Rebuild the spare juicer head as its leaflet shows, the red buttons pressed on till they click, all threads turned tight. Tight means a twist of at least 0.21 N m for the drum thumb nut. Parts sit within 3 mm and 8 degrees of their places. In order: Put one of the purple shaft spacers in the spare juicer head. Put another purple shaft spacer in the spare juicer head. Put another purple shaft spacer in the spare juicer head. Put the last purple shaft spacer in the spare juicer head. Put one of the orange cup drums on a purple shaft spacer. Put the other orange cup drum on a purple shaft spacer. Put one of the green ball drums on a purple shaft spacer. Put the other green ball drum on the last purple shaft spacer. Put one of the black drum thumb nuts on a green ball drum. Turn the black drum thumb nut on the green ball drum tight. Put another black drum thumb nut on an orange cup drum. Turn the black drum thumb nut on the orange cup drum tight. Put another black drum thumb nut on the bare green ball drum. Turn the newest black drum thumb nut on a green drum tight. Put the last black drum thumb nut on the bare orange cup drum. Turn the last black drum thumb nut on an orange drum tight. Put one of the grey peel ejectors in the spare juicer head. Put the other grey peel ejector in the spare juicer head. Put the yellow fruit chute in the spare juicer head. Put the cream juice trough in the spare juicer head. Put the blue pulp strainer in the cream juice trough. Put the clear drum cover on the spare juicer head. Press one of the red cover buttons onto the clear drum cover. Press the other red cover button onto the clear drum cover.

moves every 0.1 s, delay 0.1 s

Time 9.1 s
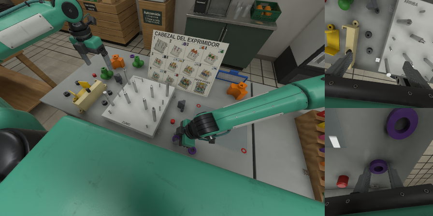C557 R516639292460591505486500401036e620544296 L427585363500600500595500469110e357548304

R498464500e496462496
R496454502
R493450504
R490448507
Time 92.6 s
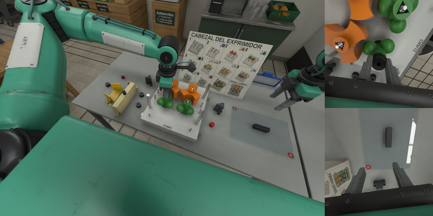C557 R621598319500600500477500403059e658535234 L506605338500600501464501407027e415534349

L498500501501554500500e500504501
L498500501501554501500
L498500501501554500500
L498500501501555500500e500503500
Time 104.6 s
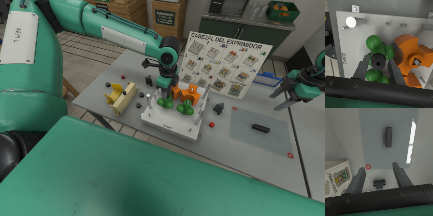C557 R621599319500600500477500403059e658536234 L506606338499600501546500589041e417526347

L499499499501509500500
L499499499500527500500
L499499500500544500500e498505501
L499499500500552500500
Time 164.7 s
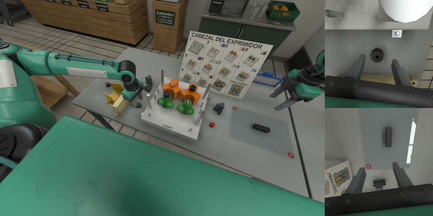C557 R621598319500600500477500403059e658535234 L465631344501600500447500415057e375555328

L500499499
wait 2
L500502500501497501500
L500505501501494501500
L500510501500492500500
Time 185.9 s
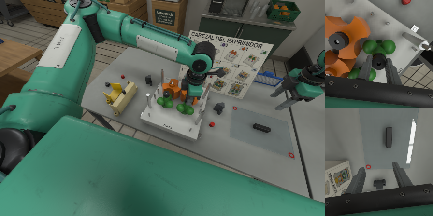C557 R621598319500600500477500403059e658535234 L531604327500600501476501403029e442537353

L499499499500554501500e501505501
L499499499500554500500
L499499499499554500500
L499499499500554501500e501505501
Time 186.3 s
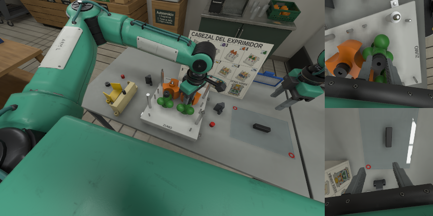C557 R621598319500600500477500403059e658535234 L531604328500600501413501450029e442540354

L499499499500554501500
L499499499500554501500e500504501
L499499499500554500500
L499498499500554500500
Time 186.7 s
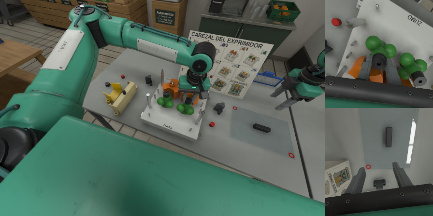C557 R621598319500600500477500403059e658535234 L531605327500600501404500529029e442542354

L499498499500554501500e502502500
L499498499500554501500
L499498499500555500500
L499498499500554500500e499504501
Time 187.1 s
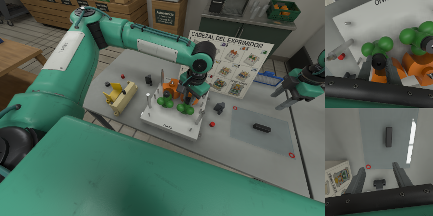C557 R621597319500600500477500403059e658535233 L531604327500600501455499589029e442543354

L499498499500551500500
L499498499500531500500
L499498499500511500500
hold
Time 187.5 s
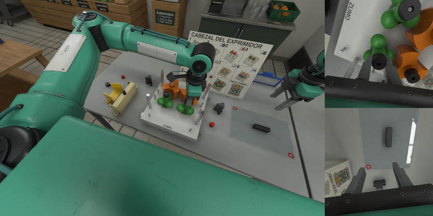C557 R621598319500600500477500403059e658535234 L531605327500600501512499599029e442545354

hold
L499498499500497500512
L499498499500491500500
L499498499500473500500e500498500
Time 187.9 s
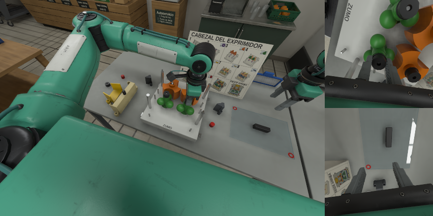C557 R621598319500600500477500403059e658535234 L531605327500600501509499600041e442545354

L498500499500456500500
L498500499500448500500e502496499
L499500500500446500500
L499499500500446500500
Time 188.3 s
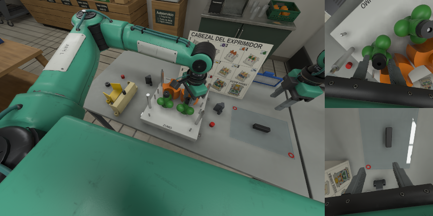C557 R621598319500600500477500403059e658535234 L531604327499600501447499585041e442543354

L499499499500446500500e499495500
L498499499501446500500
L499499499501447500500
L499500499500446500500e499496500
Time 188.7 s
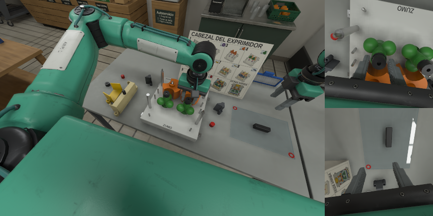C557 R621598319500600500477500403059e658535234 L531604327499600501402499520041e443541354

L499499500500445500500
L498499500500446500500
L498499499501446500500e501494499
L499499499501446500500
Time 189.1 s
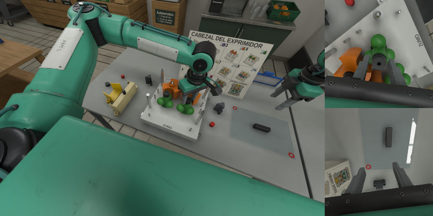C557 R621598319500600500477500403059e658535234 L531604328499600501419500442041e443538354

L499499499500446499500
L499499500500446499500e501496499
L498499500500446500500
L499499499500446500500
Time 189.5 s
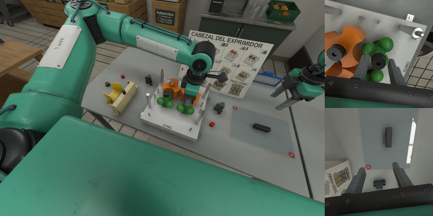C557 R621597319500600500477500403059e658535234 L531604328500600501486501401041e443536353

L499500499500446500500e501494499
L499499499500446500500
L499499499500446500500
L498499499501446500500e501493499
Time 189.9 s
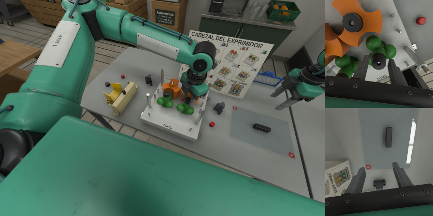C557 R621597319500600500477500403059e658535234 L531604327499600501563501422041e443533353

L498499500501446500500
L499499499500447499500e501492498
L499499499500446499500
L499499499500446500500
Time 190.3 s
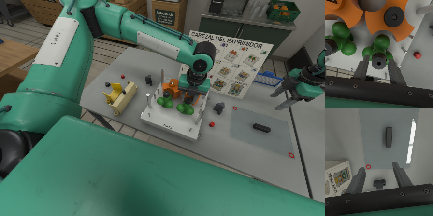C557 R621598319500600500477500403059e658535234 L531604328500600501600501492041e444530352

L499500499500446500500e503493498
L499499500501446500500
L498499499501450500500
L499499499500469499500
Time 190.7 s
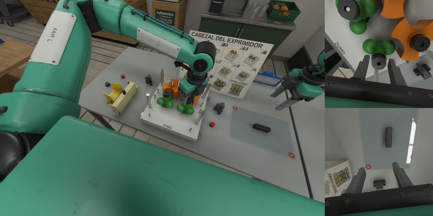C557 R621598319500600500477500403059e658535234 L531604328499600501574500567041e444526351

L499499500500489499500
hold
hold
L499499499500503500460
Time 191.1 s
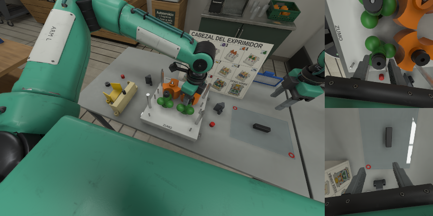C557 R621597319500600500477500403059e658535234 L531604328500600501561500580041e444526351

L499499499500509500500
L499499499500527500500e500503501
L499499499500545500500
L499499499500553500500
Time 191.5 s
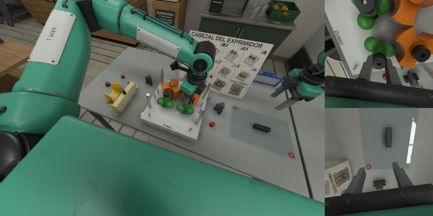C557 R621598319500600500477500403059e658535234 L531604328499600501581500559028e444527351

L499499499500554500500e500508502
L499499499500553500500
L499499499500554500500
L499499499499554500500e499509502
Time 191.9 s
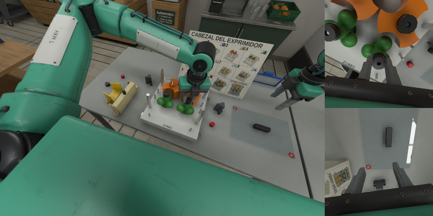C557 R621598319500600500477500403059e658535234 L531604328500600501598500483027e443531352

L499499499499554500500
L499499499500554500500
L499499499500554500500e501506501
L499499499500554500500
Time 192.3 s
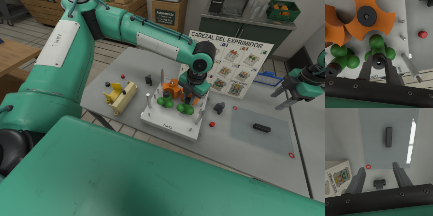C557 R621598319500600500477500403059e658535234 L531604327500600501555501416027e443534353

L499499499500554500500
L499499499500554500500e501506501
L499499499500554500500
L499499499500555500500
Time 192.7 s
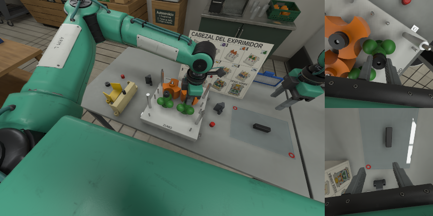C557 R621598319500600500477500403059e658535234 L531604327500600501477501403027e443537353

L499499499500554500500
L499499499500553500500e499506501
L499499499500554501500
L499499499500554501500e500504501
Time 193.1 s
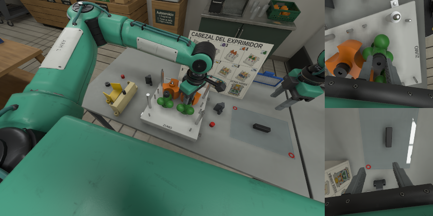C557 R621598319500600500477500403059e658535234 L531604327500600501413501450027e443540354

L499499499499555501500
L499498499500554501500
L499498499500554500500e502504500
L499498499500554500500
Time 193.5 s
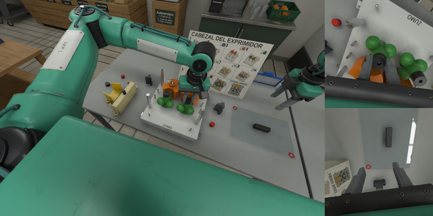C557 R621598319500600500477500403059e658535233 L531604327500600501404500529027e442542354

L499498499500554500500
L499498499500554500500e501502500
L499498499500554500500
L499498499500554500500
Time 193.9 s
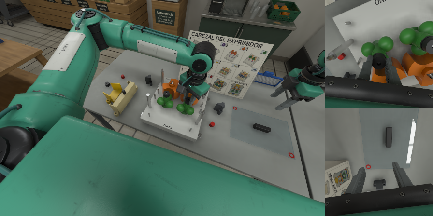C557 R621598319500600500477500403059e658535234 L531604327500600501456499590027e442543354

L499498499500551500500
L499498499500532500500
L499498499500511500500
L499498499500502500500
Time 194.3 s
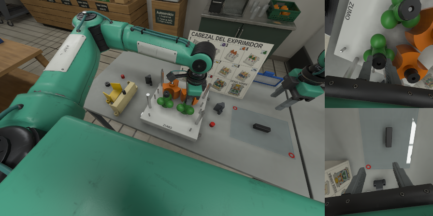C557 R621597319500600500477500403059e658535233 L531604327500600501512499599027e442545354

hold
hold
L499498499500497500514e500497500
L499498499500491500500e500497500
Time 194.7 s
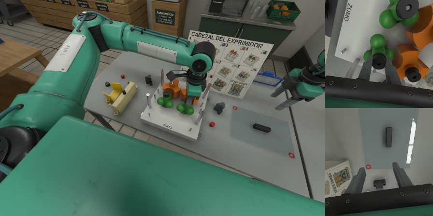C557 R621598319500600500477500403059e658535234 L531605327500600501513499599027e442545354

L499498499500473500500
L498500499500455500500e500498500
L498500499500448500500
L498500499500446500500e502495499
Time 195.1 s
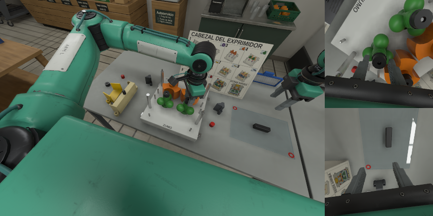C557 R621598319500600500477500403059e658535234 L531605327500600501465499594041e442544354

L499499499500446500500
L499498500500446500500
L499499500500446500500e500497500
L498500500500446500500
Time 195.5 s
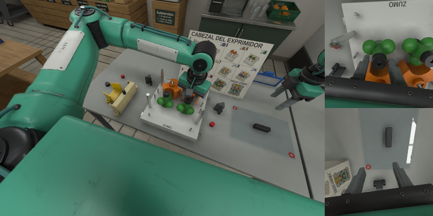C557 R621597319500600500477500403059e658535234 L531604327499600501408499539041e442541354

L499499499501446500500
L499500499501446500500e502494499
L499499499500447500500
L498499499500446499500
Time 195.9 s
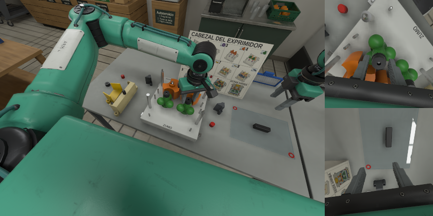C557 R621598319500600500477500403059e658535234 L531604327499600501408500460041e443539354

L498499500500446499500e500495499
L499499500500446500500
L499499499500446500500
L499499499500446500500e501495499
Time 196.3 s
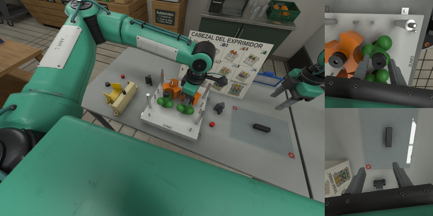C557 R621598319500600500477500403059e658535234 L531604328500600501467501406041e443537353

L499499500500446500500
L499499499500447500500
L498500499500446500500e501494499
L498499499501446500500
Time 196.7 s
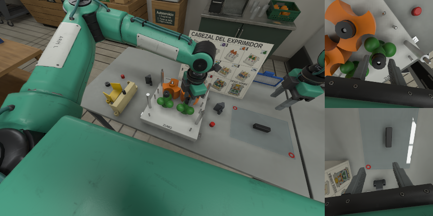C557 R621597319500600500477500403059e658535234 L531604327499600501546501411041e443534353

L499499499501446500500
L499499499500446499500e502494498
L499499500500446499500
L499499500500446500500
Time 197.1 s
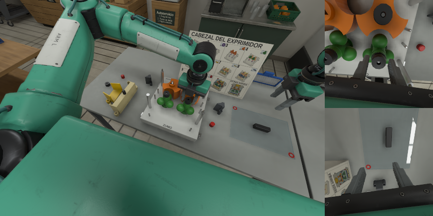C557 R621598319500600500477500403059e658535234 L531604327500600501596501472041e443531352

L498499499500446500500e503493498
L498499499500446500500
L499499499501447499500
L499499499501450499500e501492498
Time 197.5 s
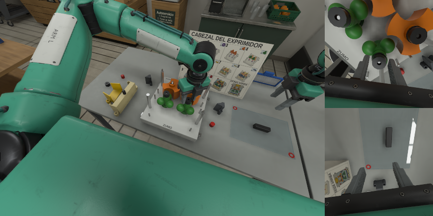C557 R621598319500600500477500403059e658535234 L531604328499600501586500551041e444528351

L499500499500469500500
L499499499500489500500
hold
hold
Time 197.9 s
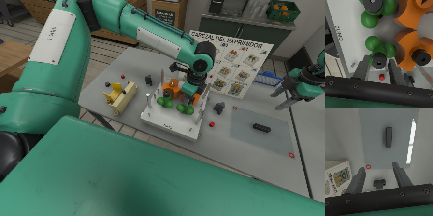C557 R621598319500600500477500403059e658535234 L531604327499600501560499580041e444526351

L499499500500504500460
L499500500500510500500
L499500499500526500500
L498500499499543500500e499507502
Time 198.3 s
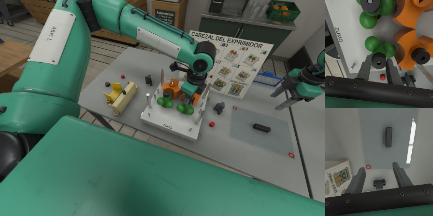C557 R621598319500600500477500403059e658535234 L531604328499600501569500572028e444527351

L499499499499551500500
L499499499500552500500
L499499499500552500500
L499499499500553500500e499508502
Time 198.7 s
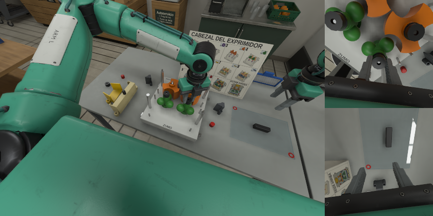C557 R621598319500600500477500403059e658535234 L531604328500600501600500505028e443531352

L499499499500552500500
L499499499500553500500
L499499499499552500500e500507501
L499499499500552501500
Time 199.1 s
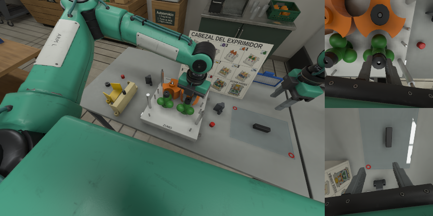C557 R621598319500600500477500403059e658535234 L531604327500600501574501433028e443534353

L499499499500553500500
L499499499500552500500e501506501
L499499499500552500500
L499499499500553500500
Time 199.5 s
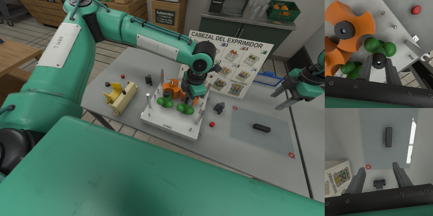C557 R621598319500600500477500403059e658535234 L531604327500600501505501400028e443536353

L499499499500553500500
L499499499500552500500e499505501
L499499499500552500500
L499499499499549500500
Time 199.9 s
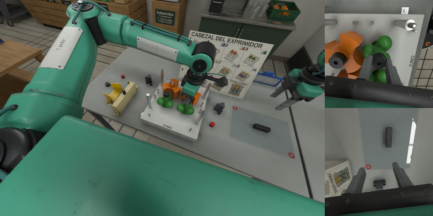C557 R621598319500600500477500403059e658535234 L531604327500600501432501426028e443539354

L499499499499531500500
L499499499500511500500
hold
hold
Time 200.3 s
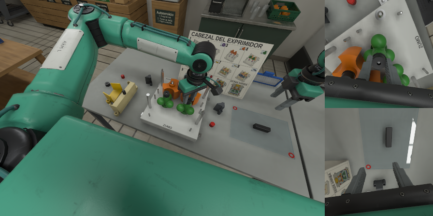C557 R621598319500600500477500403059e658535234 L531604327500600501410500457028e443540354

L499499499500516500500e500499500
L499499499500532500500
L499499499500538500500
L499499499500538500500
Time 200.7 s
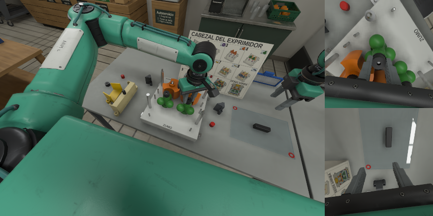C557 R621598319500600500477500403059e658535234 L531604327500600501401500486027e443541354

L499499499500539500500e501501500
L499499500500539500500
L499499500500540500500
L499499499500541500500
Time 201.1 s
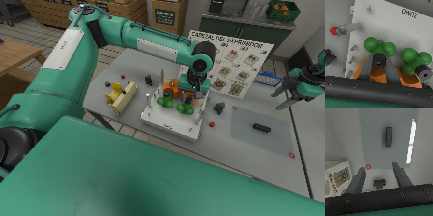C557 R621597319500600500477500403059e658535234 L531604328499600501408499540028e442542354

L499499499500541500500
L499499499500538500500e501501500
L499499499500524500500
L499499499500509500500
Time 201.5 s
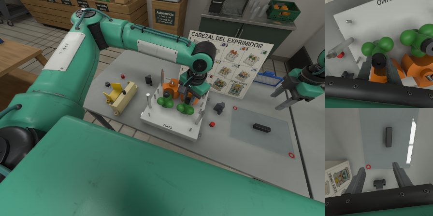C557 R621598319500600500477500403059e658535234 L531604327499600501443499582029e443542354

hold
hold
L499499499500500500514
hold
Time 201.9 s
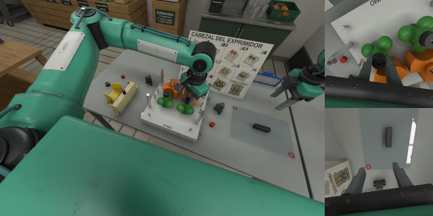C557 R621598319500600500477500403059e658535234 L531604327499600501446499584031e443543354

hold
hold
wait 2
L498494500
L496484501500498500500
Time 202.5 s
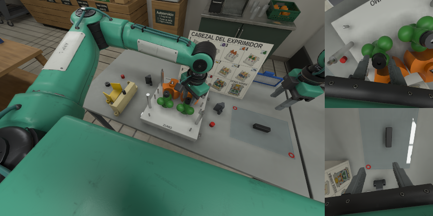C557 R621598319500600500477500403059e658535234 L531604327499600501446499584042e442542354

L487478505500492499500
L472478512500484500500
L459483518500477500500
L452489521500472500500e448495492
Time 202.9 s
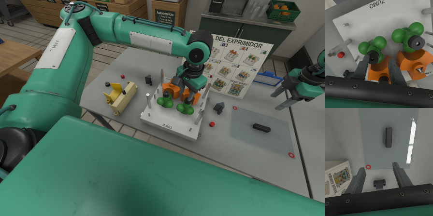C557 R621598319500600500477500403059e658535234 L522595331499600501433499574042e429538353

L450496522500470500500e446498489
L450499523500470500500e447502486
L450502522500470500500e449504483
L450504522500470501500e451505481
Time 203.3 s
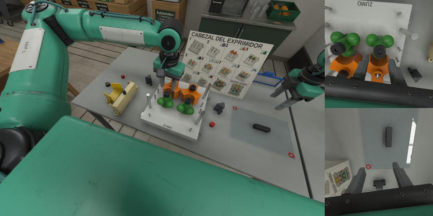C557 R621598319500600500477500403059e658535234 L501594341500600501407500537042e406539346

L451505522500471501504e453506479
L451506523500471500500
L450508523500470500508
L451509522500470501500
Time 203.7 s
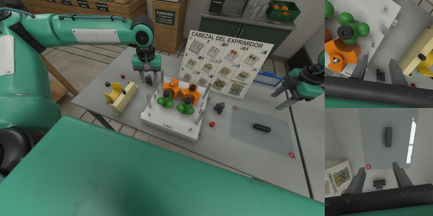C557 R621597319500600500477500403059e658535234 L480597351500600500400500493050e386542336

L451510522500470501504
L451511522500471500500e469508474
L452511522501472500503e472505474
L452512522501471501500
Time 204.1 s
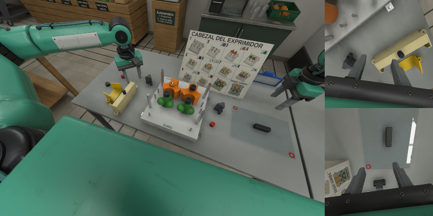C557 R621598319500600500477500403059e658535234 L459602361500600500413500450057e371546324

L453514522500471501500
L453515522500471500500
L453516522501472500500
L453517521501472500500
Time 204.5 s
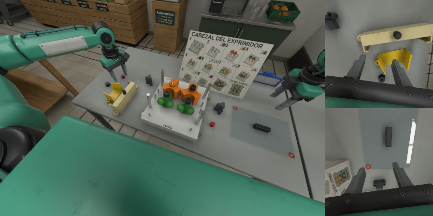C557 R621597319500600500477500403059e658535234 L438608371500600500443500418057e363550314

L455519520501473501500
L456521520501473501500
L458524519500474500500e497503494
L462527518500477500500e498503496
